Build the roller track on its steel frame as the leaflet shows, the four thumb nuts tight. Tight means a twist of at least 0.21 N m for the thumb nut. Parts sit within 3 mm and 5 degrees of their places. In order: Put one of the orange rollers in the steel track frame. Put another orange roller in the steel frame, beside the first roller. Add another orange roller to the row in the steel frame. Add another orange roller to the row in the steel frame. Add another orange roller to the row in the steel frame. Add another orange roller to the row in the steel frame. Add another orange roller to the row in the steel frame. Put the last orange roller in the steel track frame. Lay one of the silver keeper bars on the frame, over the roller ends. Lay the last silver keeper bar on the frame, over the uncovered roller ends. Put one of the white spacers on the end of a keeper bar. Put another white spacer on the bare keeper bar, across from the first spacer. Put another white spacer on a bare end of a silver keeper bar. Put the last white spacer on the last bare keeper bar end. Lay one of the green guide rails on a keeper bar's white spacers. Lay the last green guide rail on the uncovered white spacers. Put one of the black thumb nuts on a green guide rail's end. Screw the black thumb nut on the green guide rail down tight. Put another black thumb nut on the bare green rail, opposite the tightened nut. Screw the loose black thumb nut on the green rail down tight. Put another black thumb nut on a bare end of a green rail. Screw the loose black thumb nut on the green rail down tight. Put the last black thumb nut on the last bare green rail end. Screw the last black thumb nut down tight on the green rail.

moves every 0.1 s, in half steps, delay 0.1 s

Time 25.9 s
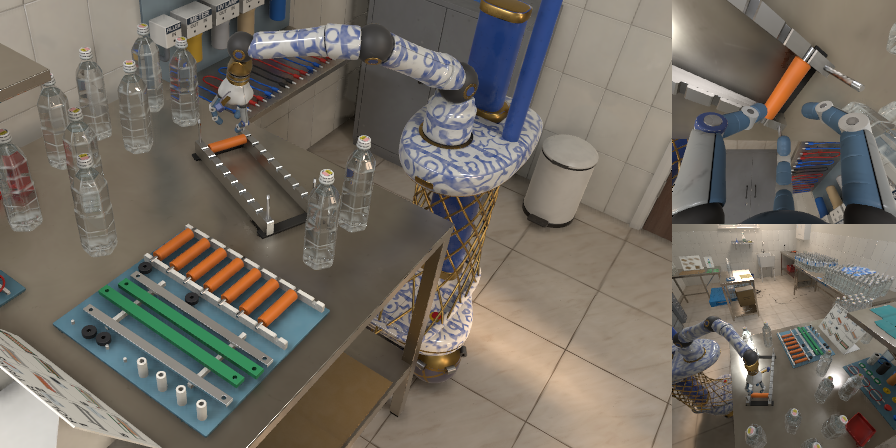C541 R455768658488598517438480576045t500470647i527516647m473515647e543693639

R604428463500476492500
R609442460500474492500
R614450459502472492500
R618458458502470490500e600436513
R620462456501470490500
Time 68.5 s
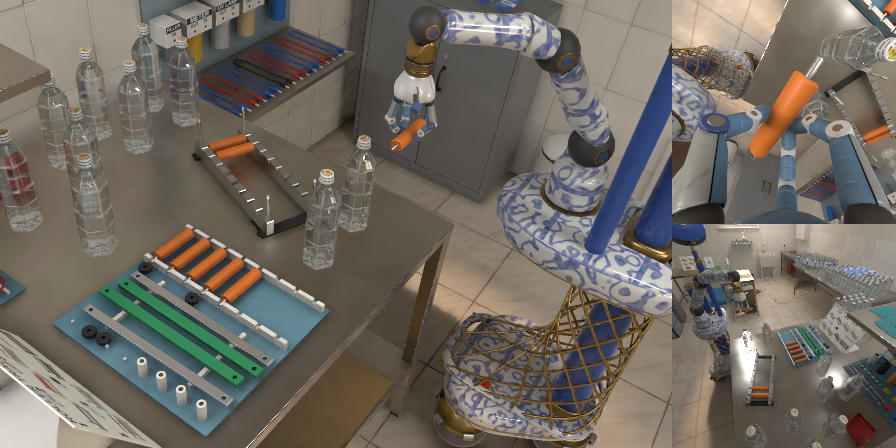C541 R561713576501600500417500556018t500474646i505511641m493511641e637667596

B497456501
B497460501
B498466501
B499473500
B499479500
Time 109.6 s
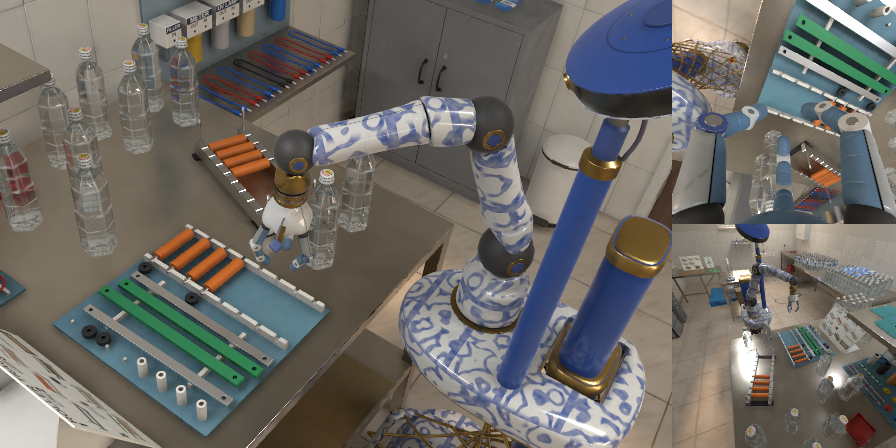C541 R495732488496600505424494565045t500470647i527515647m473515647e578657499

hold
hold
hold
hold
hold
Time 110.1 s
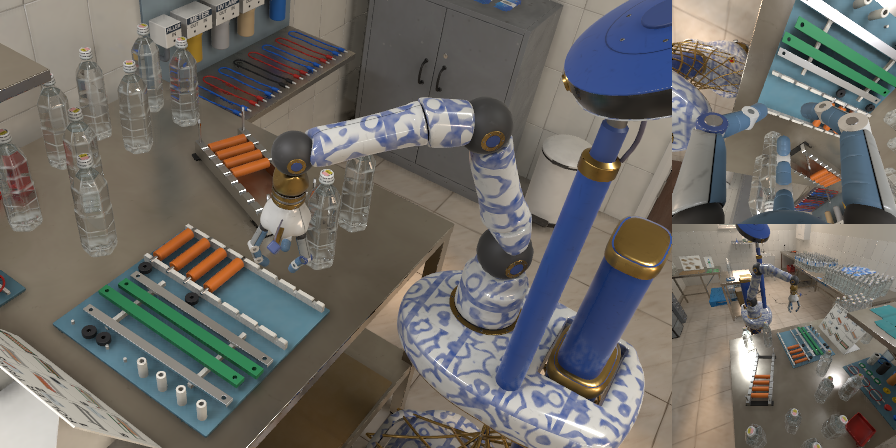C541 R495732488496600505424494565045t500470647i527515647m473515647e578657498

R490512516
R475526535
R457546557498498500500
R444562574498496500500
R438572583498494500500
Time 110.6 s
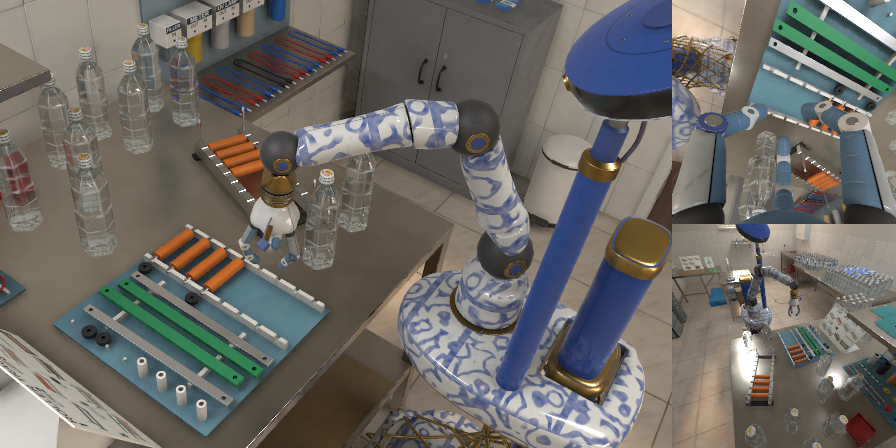C541 R489740497497600504423495564045t500470647i527515647m473515647e573659499

R437576587498494500500
R436578589498494500500
R434582589498494500500
R437584585498496500500
R441586580498496500500
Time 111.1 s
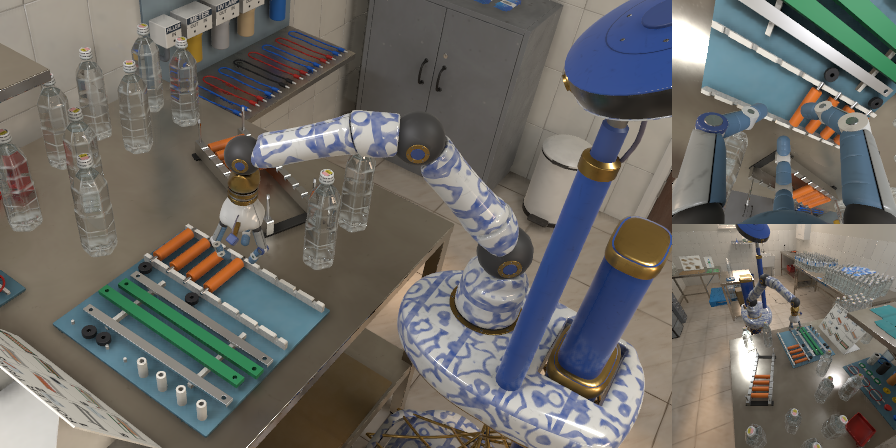C541 R473761520499600502420498560045t500470647i527515646m473515647e553672507

R446590573498496500500
R453590562500496502500
R469574542500496502500
R484552521
R494528507
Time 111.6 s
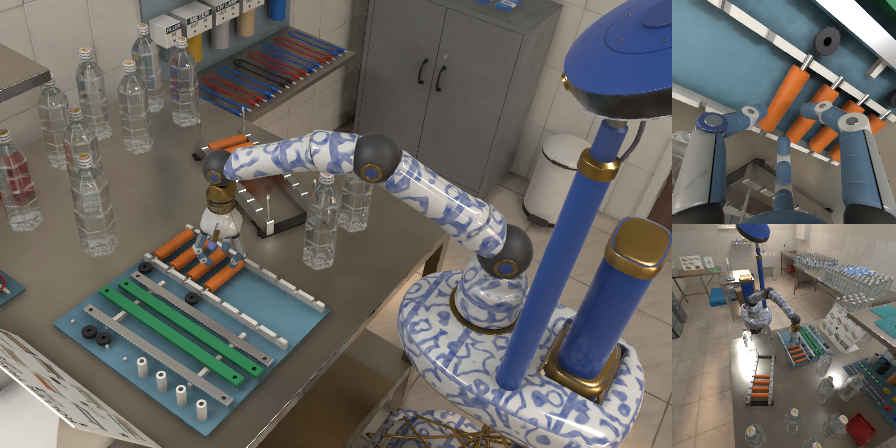C541 R462783536501600500418501557045t500470647i527515647m473515647e537692517

hold
hold
hold
hold
R500510500t500497500i502501500m499501500
R500522498t500495500i504502500m497503500
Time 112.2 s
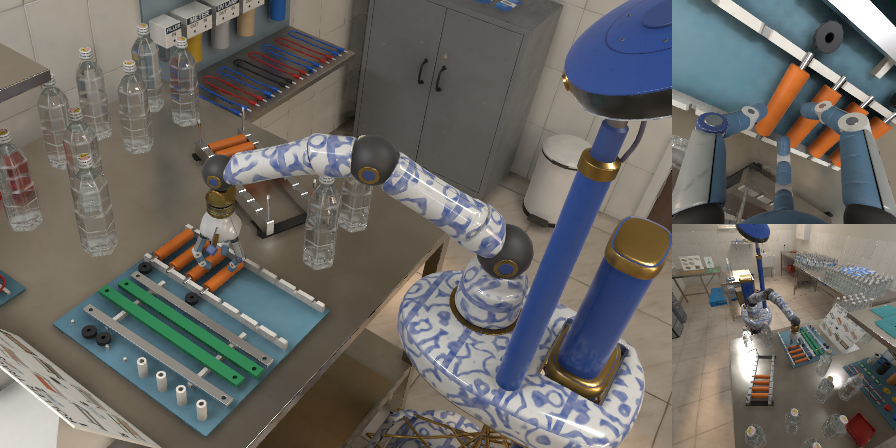C541 R461785536500600500418500557045t500470647i527515647m473515647e535694518

R500530498
R500530498
R500528500i501501500
R500522500
R500512500
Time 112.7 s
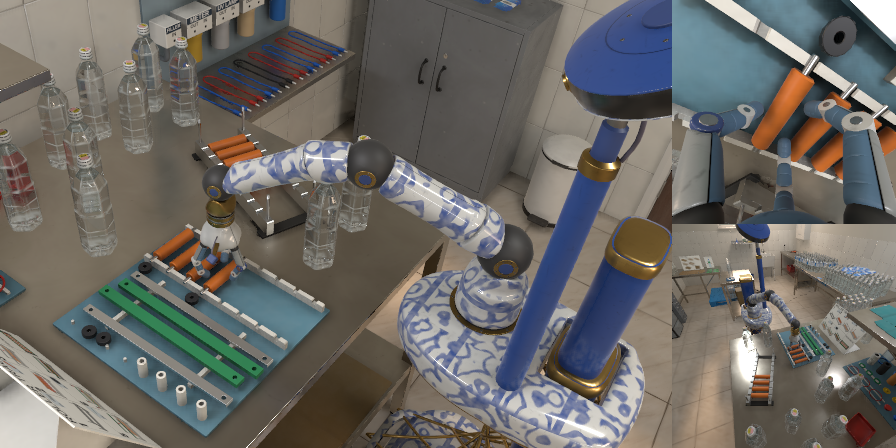C541 R461792536500600500418500557054t500465647i530517647m470518647e534696518

R500504500
hold
hold
Rt500503500i498499500m503498500
Rt500509500i493496500m508495500
Rt500513500i490494500m511493500
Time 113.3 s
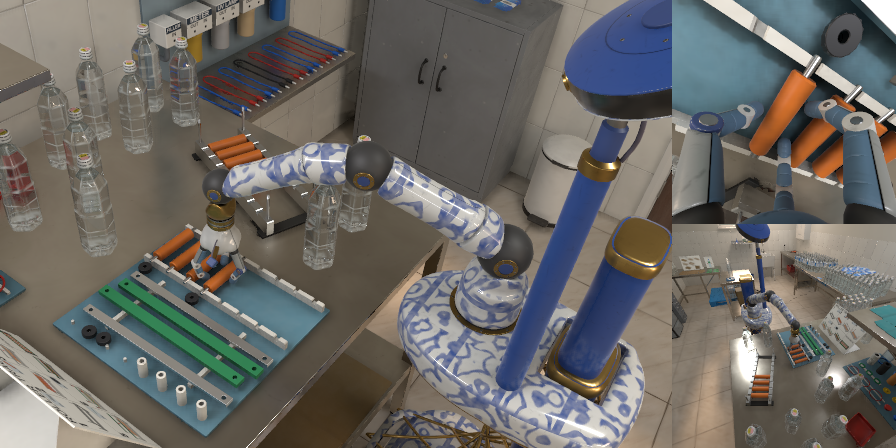C541 R461793536500600500418500557051t500467647i530517647m471517647e534697518

Rt500512500i489494500m511494500
Rt500499499i495498500m503498499
Ri495496500m499499499
Rt500510497i494495497m508494496
R502500500t500520494i483489491m519488491
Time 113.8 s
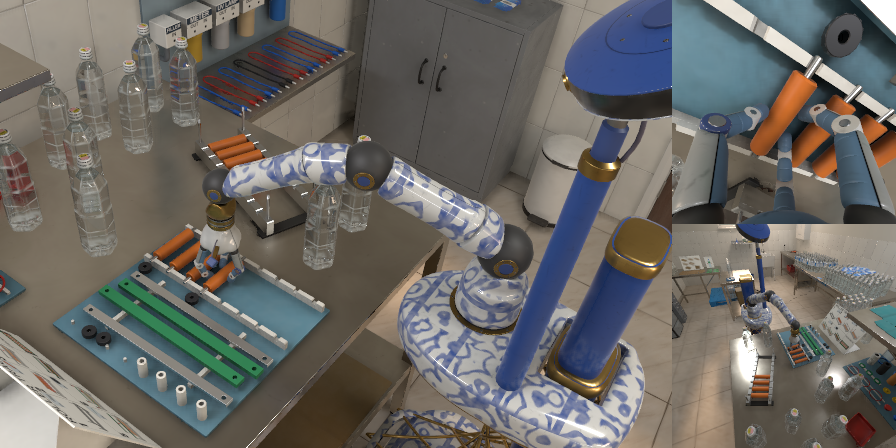C541 R461793536500600500418500557035t500471647i520512647m479513647e534697518

Rt500528489i474484483m528483483
Rt500529486i475482482m526481482
Rt500528486i482484486m519482485
Rt500527487i487485489m514484488
Rt500526488i488486490m513485489
Ri489486491m512485490
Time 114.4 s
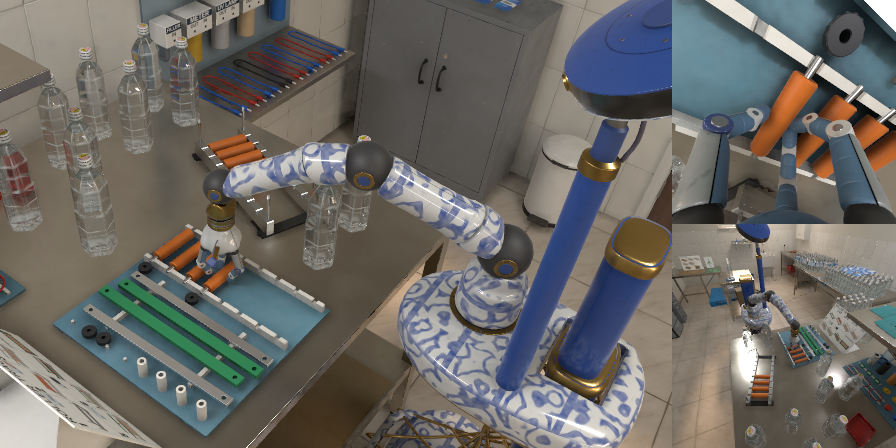C541 R461794536500600500418500557018t500474647i507511642m494511642e534697518

Rt500525488
R500496500t500524489i490487492m511486491
R500480500i491487492
R501462504m510486491
R505454530502502500500
R510456558503504503500t500523490
R512458590507508506500m510486492
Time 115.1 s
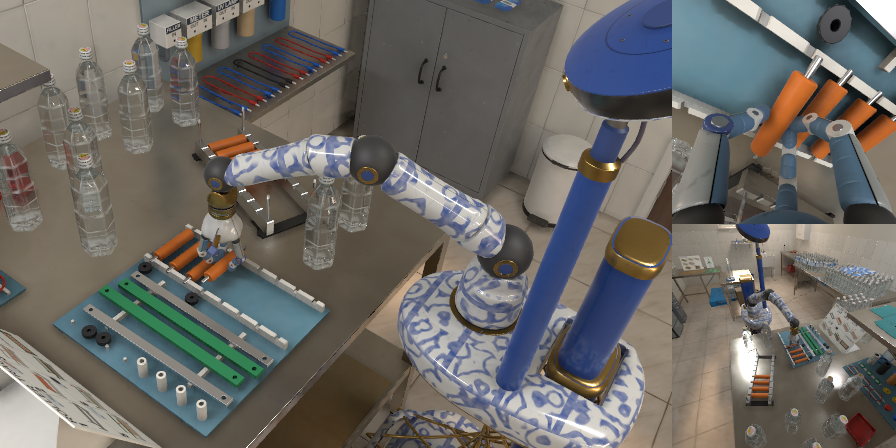C541 R462785542499600501419498559018t500474647i507511642m494511642e536693520

R517458614509510506500
R517460626509514506500
R519464629511514507500i492488493
R519468627512516509500
R519470629512516511500
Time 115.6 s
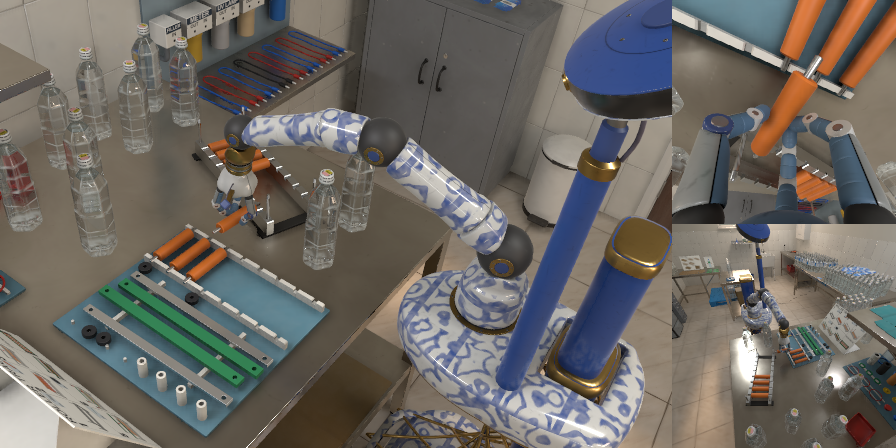C541 R466776571494599509426489566018t500474647i507511642m494511642e540691529

R519472629512516511500m509487492
R519474629512516511500
R518476631512516511500
R519482627510514511500
R518492616510512511500
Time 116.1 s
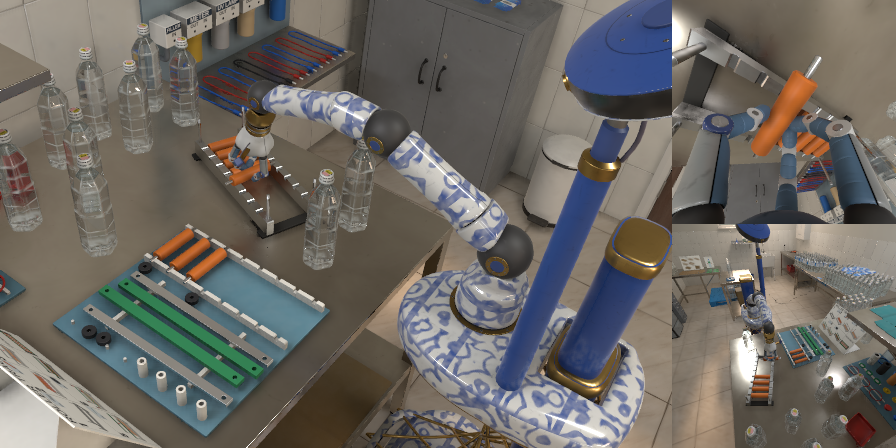C541 R472769606486597520438476575018t500474647i507511642m494511642e544694542

R514502599508510510500
R507522562506506508500
R503542530505504505500
R500550506503504503500
R500546500
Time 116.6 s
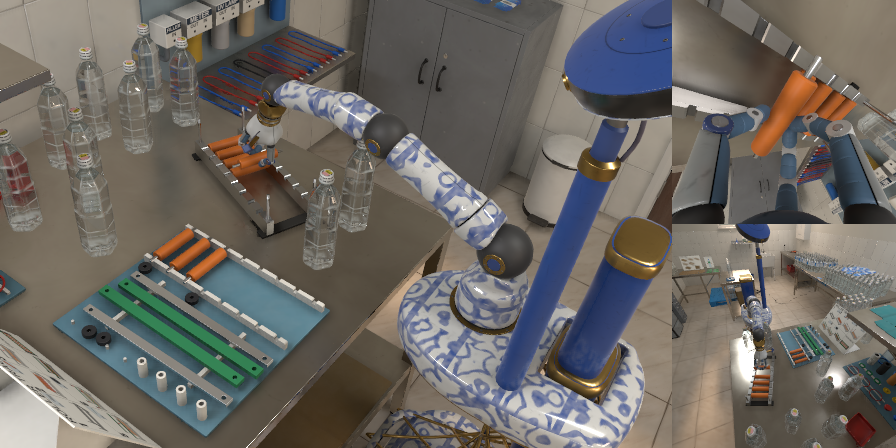C541 R474775624482595526445468577018t500474647i507511642m494511642e545703553

R500528500
R500510498
R500500498
hold
hold
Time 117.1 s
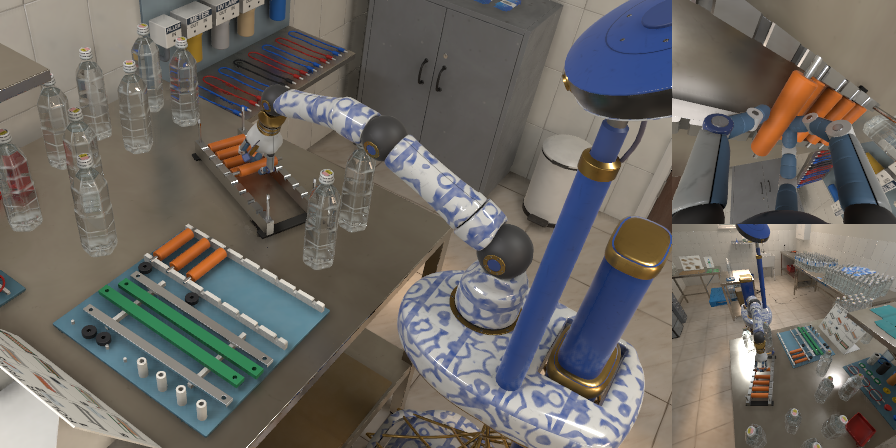C541 R474780624482595527446467578018t500474647i507511642m494511642e545704553

hold
R503510497500502500500
R503522495
R503526495500502502500
R503526497
R502522499500502500500
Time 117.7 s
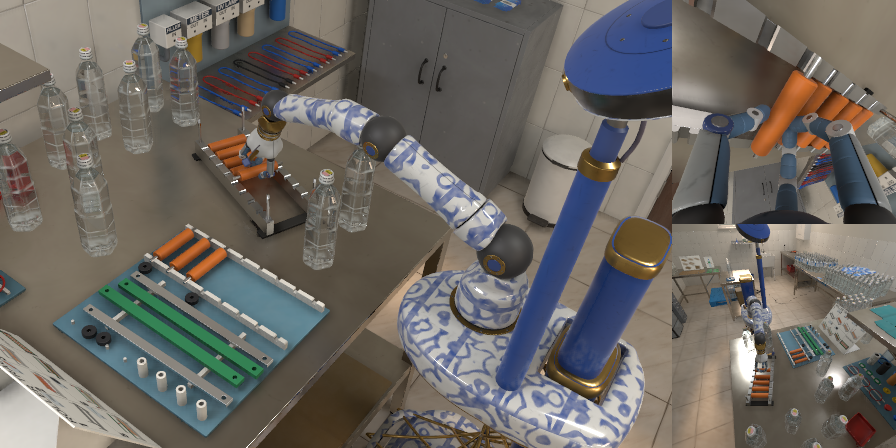C541 R475784623482595527447467578018t500474647i507511642m494511642e544704552

R500518498
hold
R500502500
hold
hold
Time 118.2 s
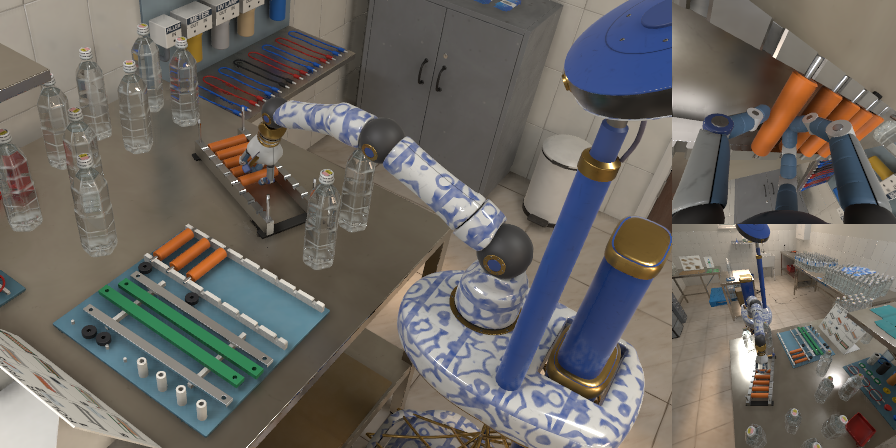C541 R475788623482595527448467579018t500474647i507511642m494512642e544706552

Rt500522491i492489494m509488493
R500500500t500516493i498492497m503492496
Rt500504497i509499502m490499502
Rt500496499i518504504m481504504
R500498500t500495499i519504504m480505504
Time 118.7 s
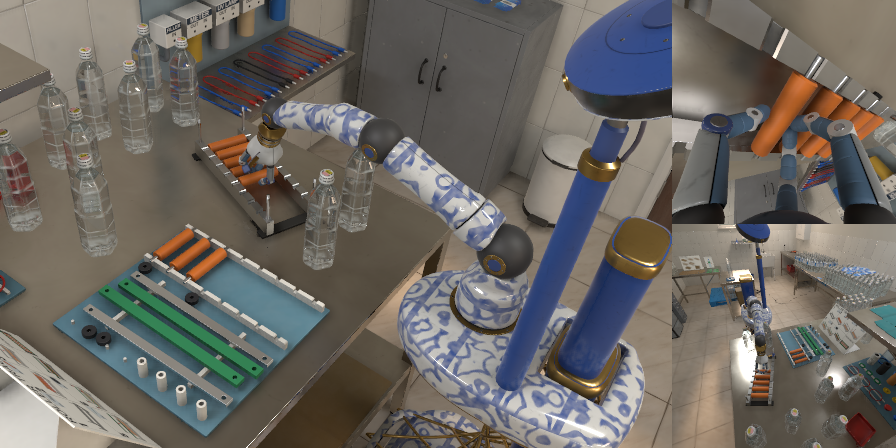C541 R475788623482594527448467579027t500473647i513513644m488513644e544706552

R502494500i517505503m482505503
R502476500t500498500i509502501m489501501
R500458494500498500500i502500501m497499501
R491448469499496498500i498499500m502498500
R483450438497494495500m503499500
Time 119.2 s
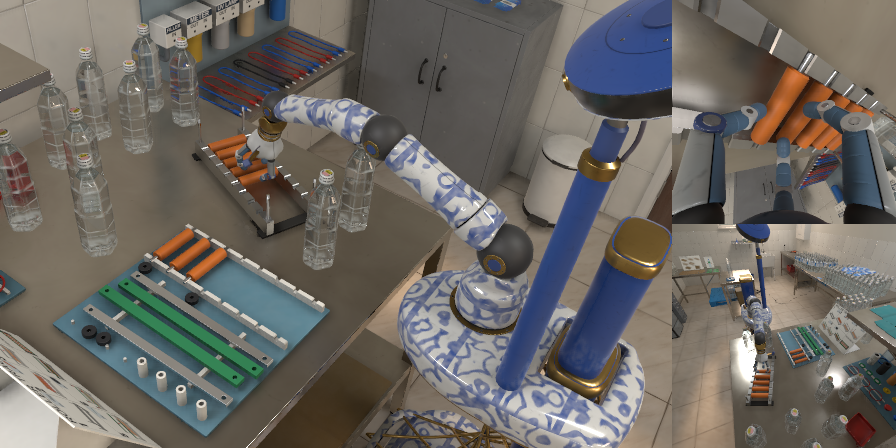C541 R475782622482595527447467578049t500469646i529516647m471516647e544703552

R473462404496490493500
R464476382494486492500t500501500
R462490373492484490500
R463498371490482489500
R463504371488480489500
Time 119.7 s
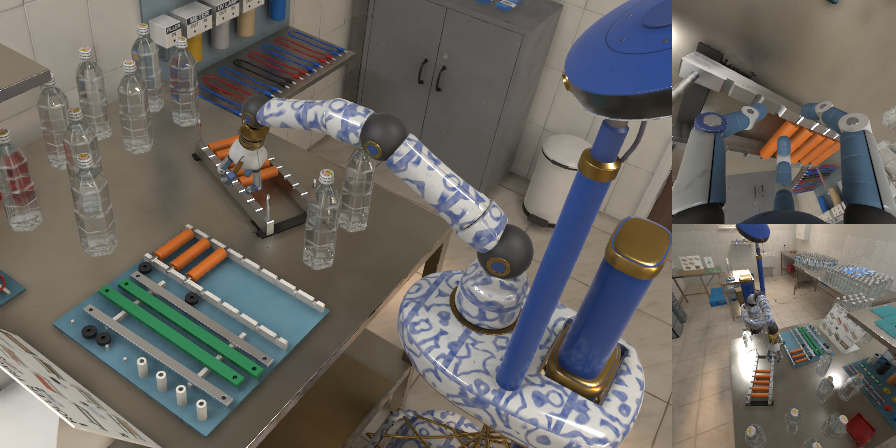C541 R466775594485597521436475573045t500470646i527516646m473515647e542694539

R461508368488480491500
R461514370490480491500
R462518373490480491500
R463524377491484494500
R467528386493486494500
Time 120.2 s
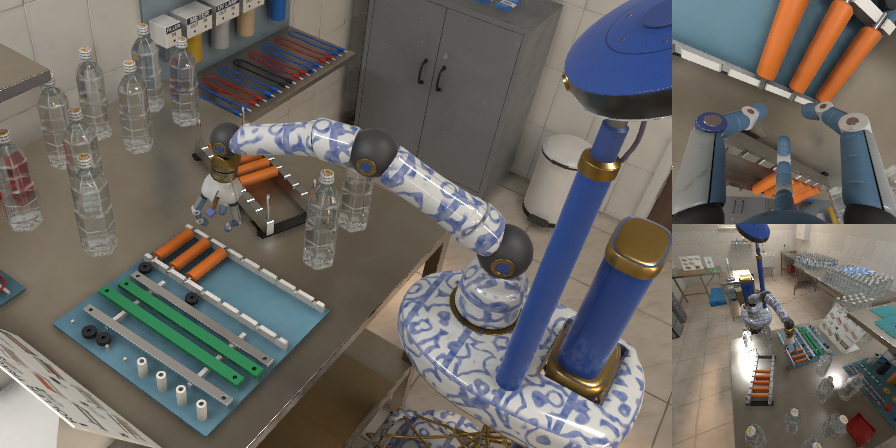C541 R454779556491599509422488561045t500470646i527516646m473515647e535697524

R476528416495490497500
R484528449
R493516478496498499500
hold
hold
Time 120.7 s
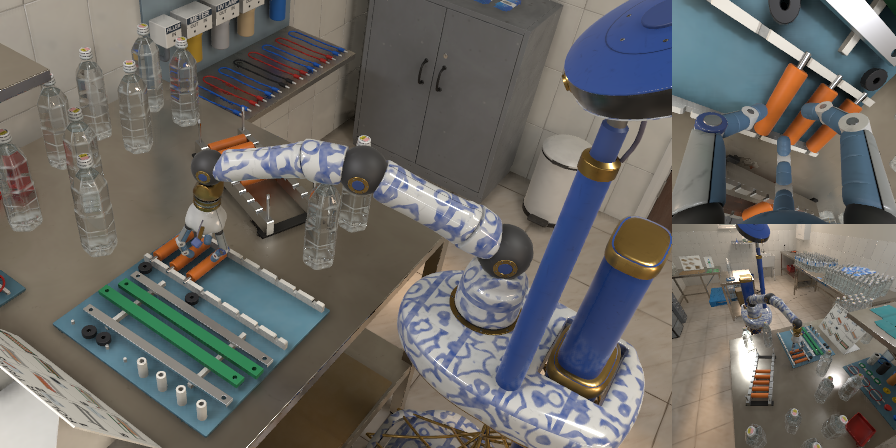C541 R451784543493600505418491557045t500470646i527516646m473515647e532702520

hold
R500500500
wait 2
R500512502t500495500i504502500m496502500
R500524502
R500530500m497502500
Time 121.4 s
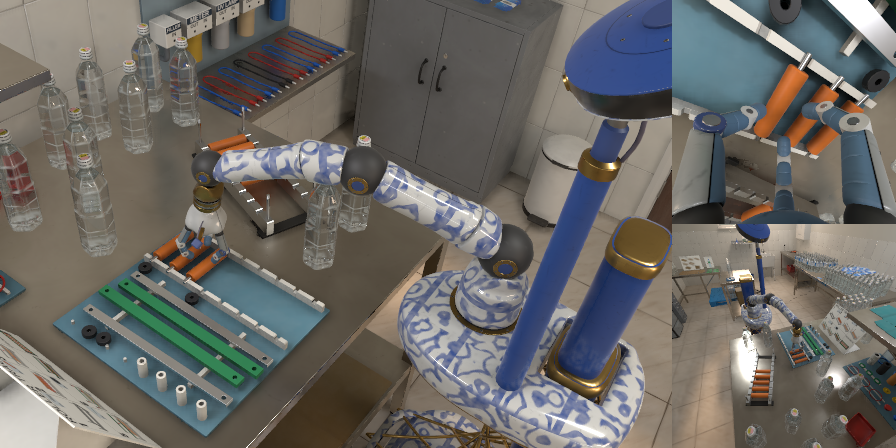C541 R450786543493600505418491557049t500467646i528517646m472516647e532702520

R500530500
R500528500
R502524500
R500514500
R500504500
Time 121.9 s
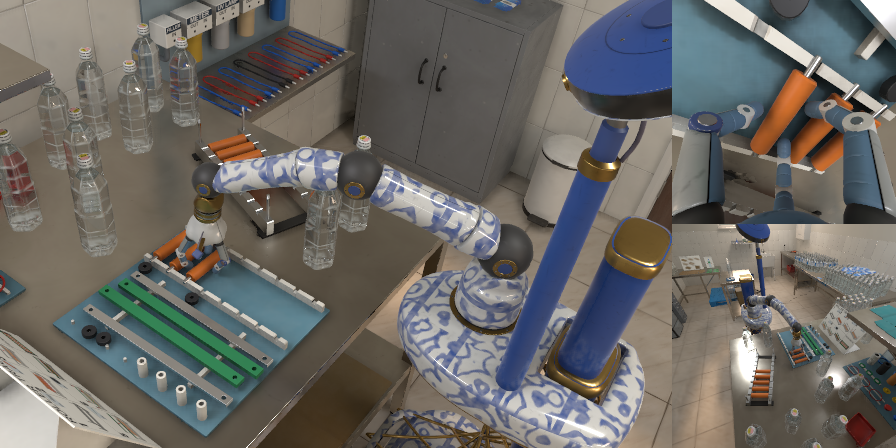C541 R451793543493600505418491557054t500465646i530518647m470517647e530705521

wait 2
Rt500502500i498498500m503498500
Rt500508500i493496500m508496500
Rt500511500i490494500m511494500
Rt500512500i490494500m511494500
Rt500501500i498499499m502498499
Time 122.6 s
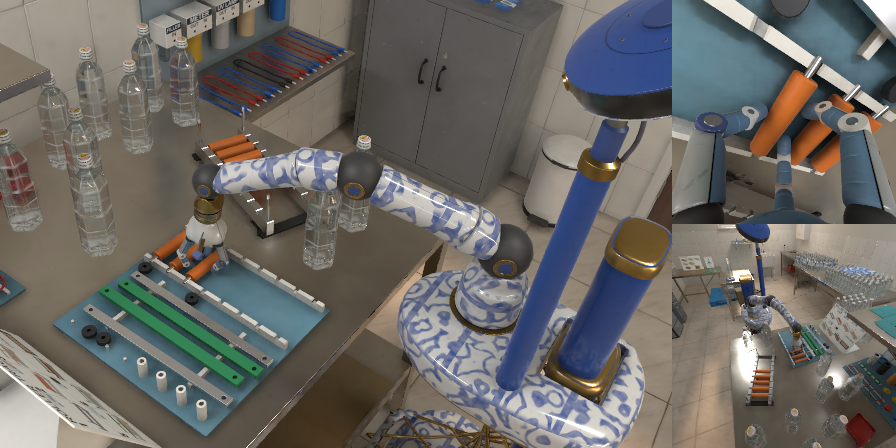C541 R451794543493600505418491557038t500473647i524514647m477514647e530705521

Rt500509495i490493494m511492493
Rt500518490i480487487m520486486
Rt500523488i477485485m523484484
Rt500523489i484486490m516485489
Rt500524489i487487491m514486490
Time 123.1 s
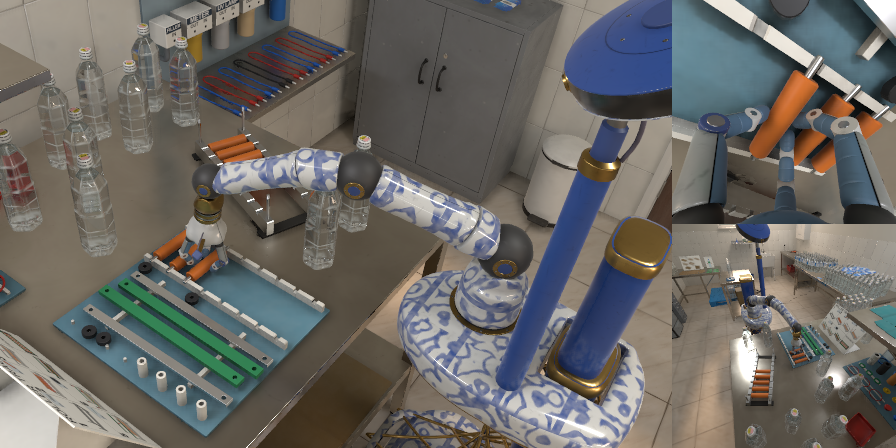C541 R451794543493600505418491557021t500474646i510511640m491511640e530706521

Ri490487493m511487492
hold
hold
R500480500
R503460505
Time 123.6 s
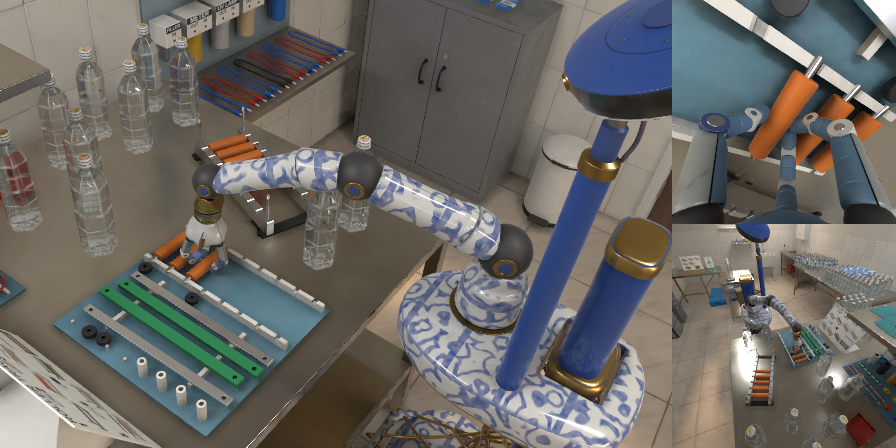C541 R451794543493600505418491557018t500474646i507511640m494511640e530706521

R513450528502504500500
R525448558502508500500
R537446590502510500500
R545448608503514503500
R549454618505516503500
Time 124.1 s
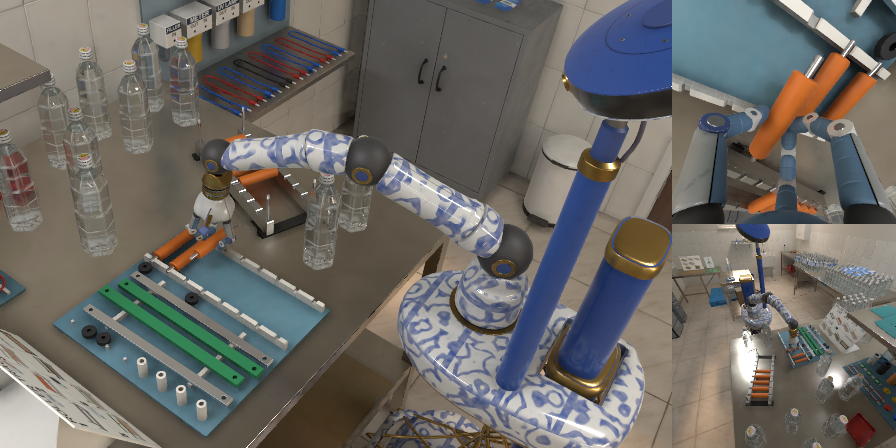C541 R455781554492599507421490561018t500474646i507511640m494511640e535698525

R550458620505518503500
R552466620505520503500e523484539
R551474622505520503500e521492540
R551482624505518503500e521502547
R551494624505518505500
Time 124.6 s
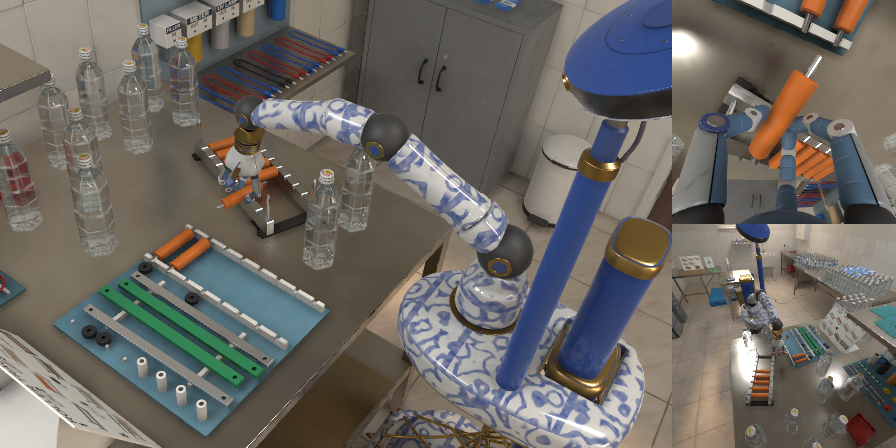C541 R470771590490599513434484574018t500474646i507511640m494511640e544692539

R549516616505516505500
R541536599503514503500
R527548565503510503500
R513546530
R504526507
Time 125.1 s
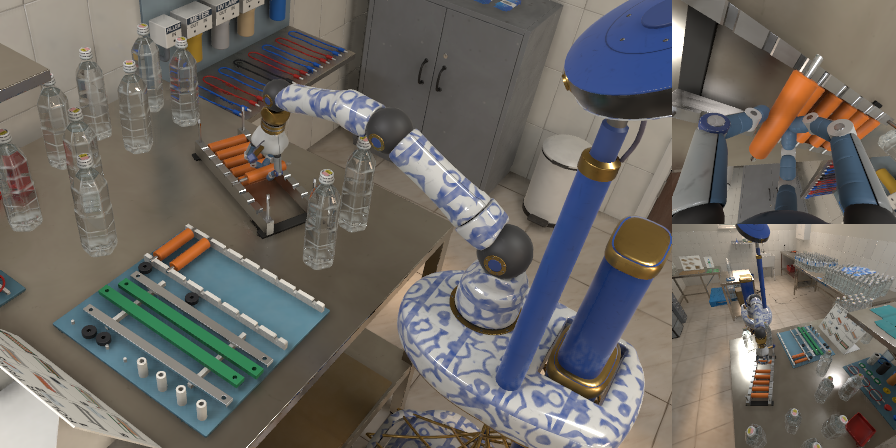C541 R481777614489598517444480580018t500474646i507511640m494511640e546697549

R500508502
hold
hold
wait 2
R500510500498502500500
R500522500
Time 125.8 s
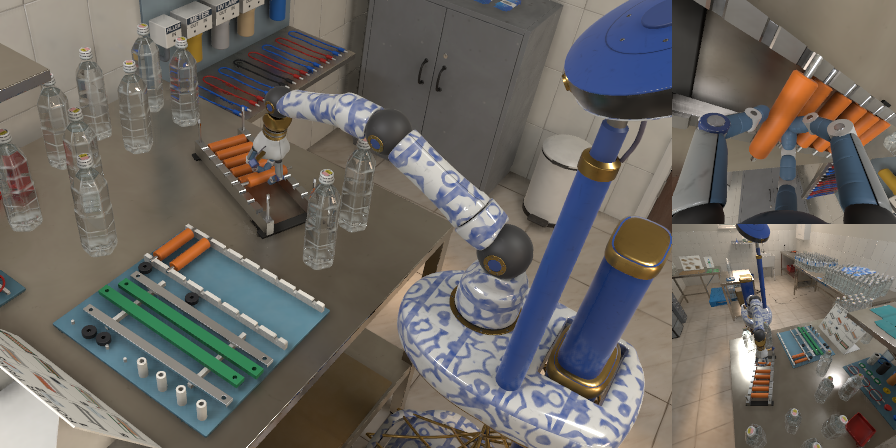C541 R481781615488598518444479580018t500474646i507511640m494511640e546698550

R500528502
R500526500500500502500
R500522500
R500518500
R500510500
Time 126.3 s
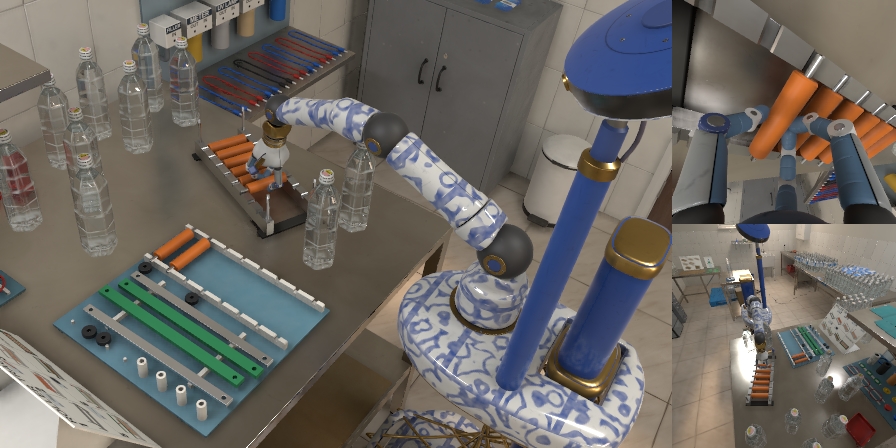C541 R481788615488598517445480581018t500474646i507511640m494511640e545702551

hold
hold
R500500500t500523489i490488492
R500502500t500517493i496491497m505491496
Rt500506498i509499503m491499503
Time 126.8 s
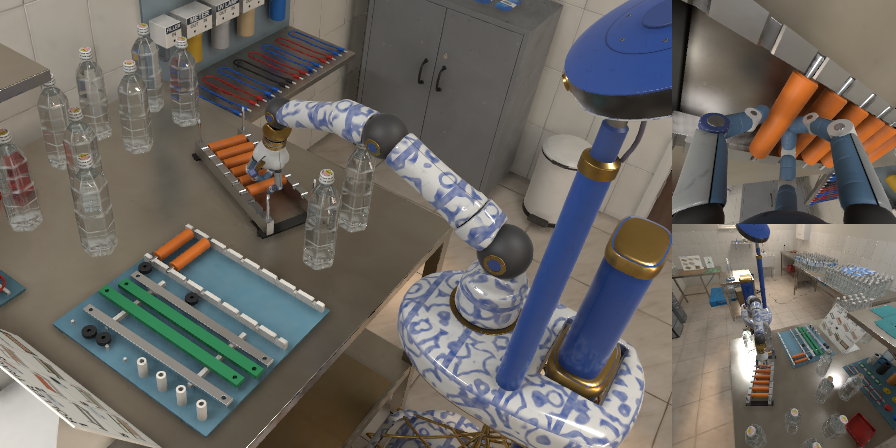C541 R481789615488598517445480581018t500474646i507511640m494511640e545702551

Rt500497500i518504506m482504506
R500500500t500496501i520505506m480505506
R500494500t500496501i518505505m482505505
R500478500i511503502m488503502
R499460498t500499500i507503501m492503501
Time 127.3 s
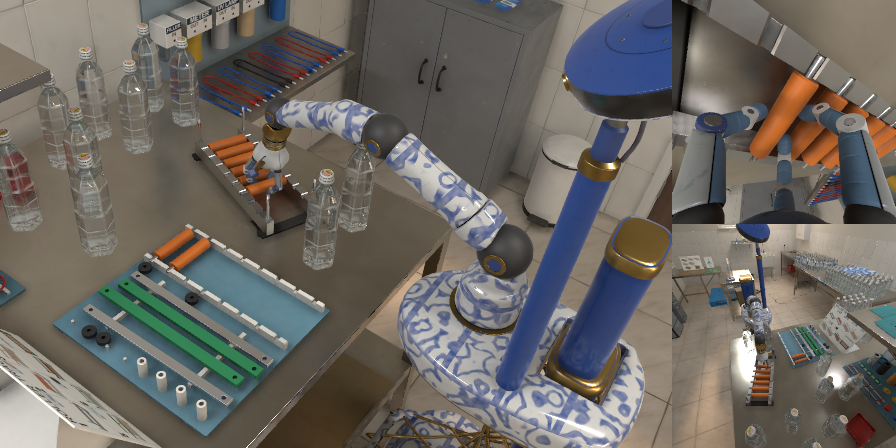C541 R481788615488598516445480581045t500469647i527515647m473515647e545701551

R489450479500498500500t500501500i503501501m497501501
R474448454500494500500i497499500m503499500
R455458427501488502500i495499499m505498499
R442472405501486502500i496499499
R435484391503484503500
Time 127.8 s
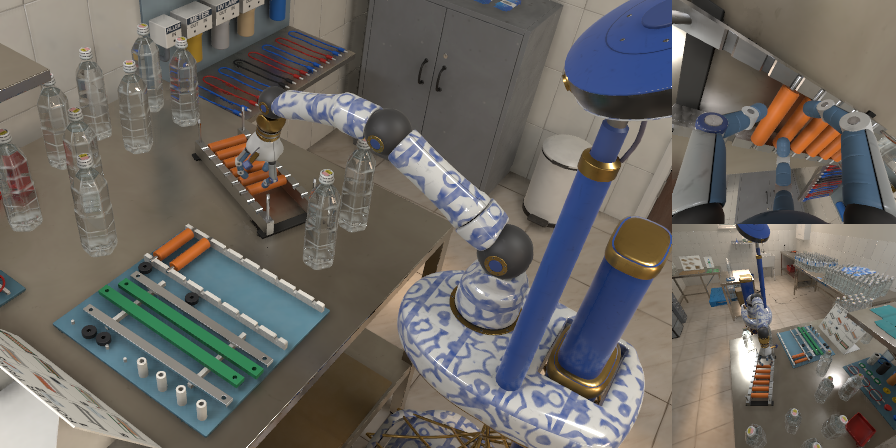C541 R475777606486598517442479578048t500470647i529516647m471516647e545695545

R435494391503482503500
R435502391503480503500m501500500
R434508393503480503500
R434512393503480503500
R436516393503480503500
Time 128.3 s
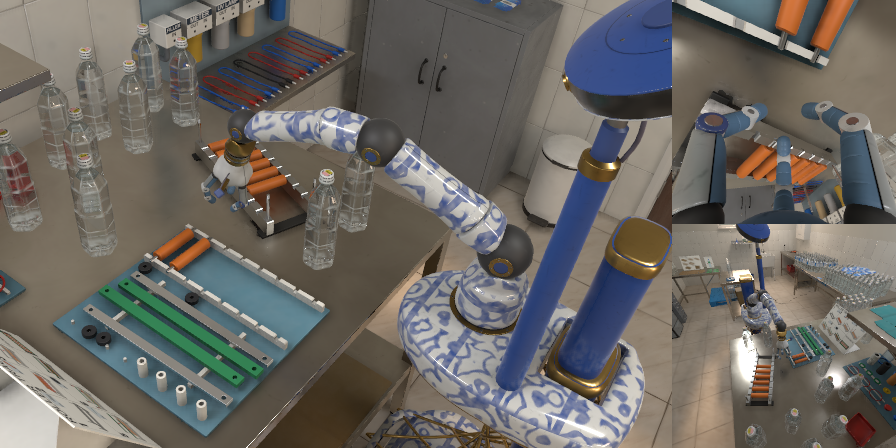C541 R457776577481597517430475567045t500470647i527516647m473515647e539693531

R439522398503484503500
R444526405501488502500
R458528431501490502500
R475526461
R490514483
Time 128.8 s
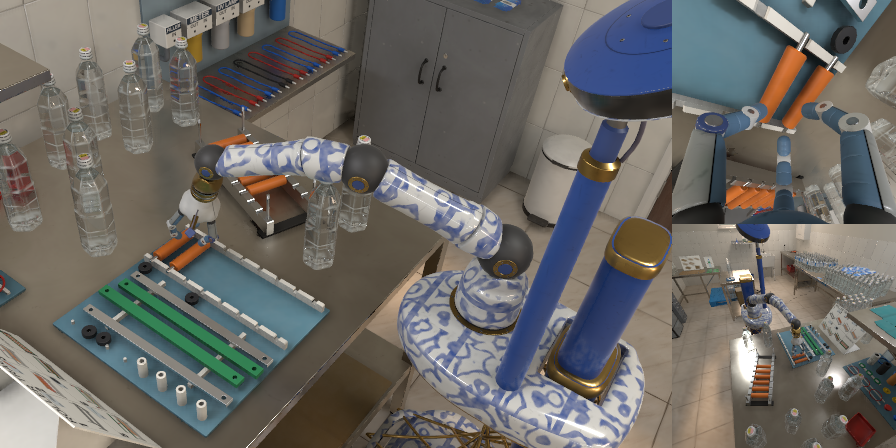C541 R442782552478596517422472556045t500470647i527516647m474515647e532702520

R497504495
hold
hold
hold
R500512500500498500500t500495500i503502500m496502500
R500524500500498502500
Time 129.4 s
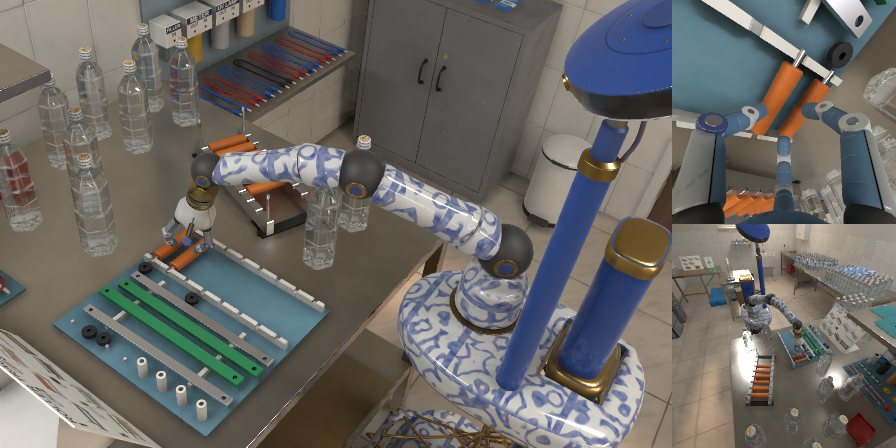C541 R440784550477596517422471555045t500470647i527516647m473515647e531704519

R500530502m497502500
R500530502
R500528500
R500522500
R500512500
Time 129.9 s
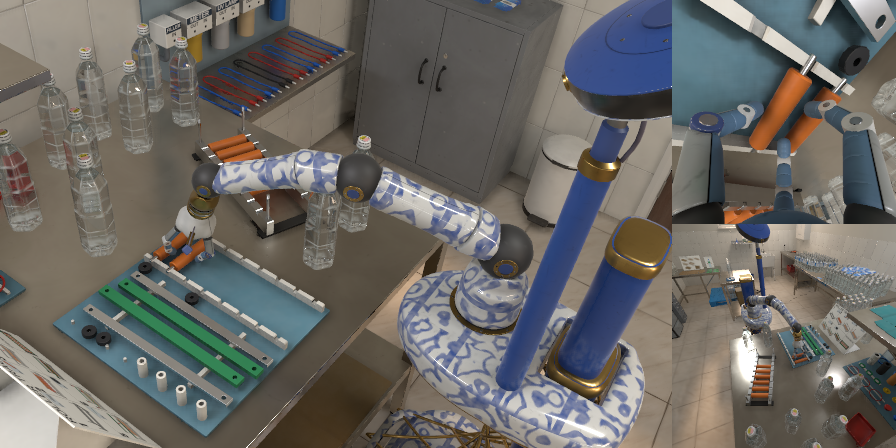C541 R440792550476596516422471555053t500465647i530517647m470517647e530706519

R500504500
hold
hold
Rt500506500i495497500m505497500
Rt500512500i490494500m510494500
Rt500513500i489494500m510494500
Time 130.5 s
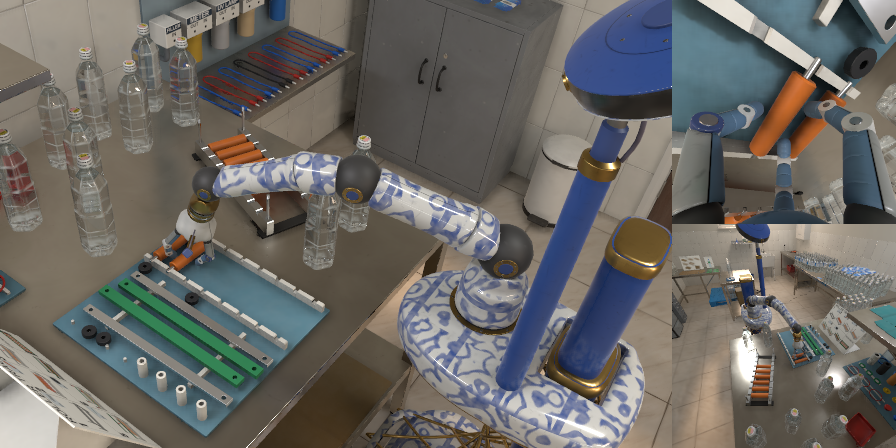C541 R440793550476596516422471555048t500468647i528516647m472516647e530707519

Rt500506500i495497500m505497500
Rt500508496i491494495m509494495
Rt500517491i482488489m519488489
Rt500523487i476484483m525484483
Rt500523488i482485488m518485488
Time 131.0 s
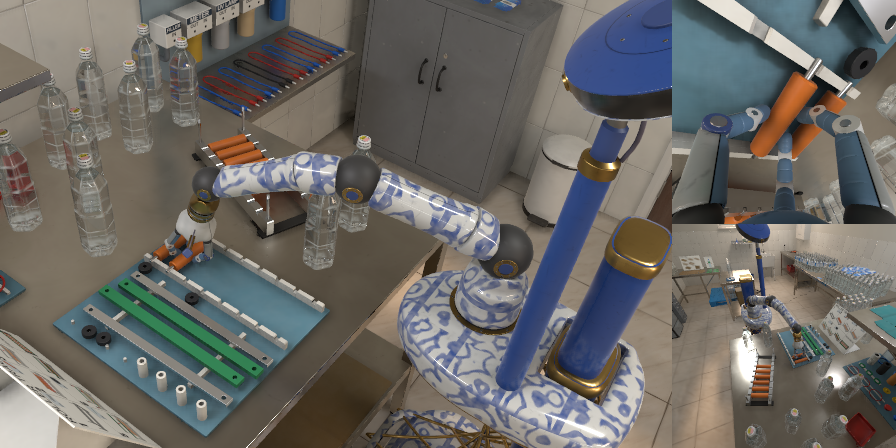C541 R440793550476596516422471555029t500474647i517513644m483513644e530707519

Rt500525488i484485489m516485489
hold
hold
hold
R500478500
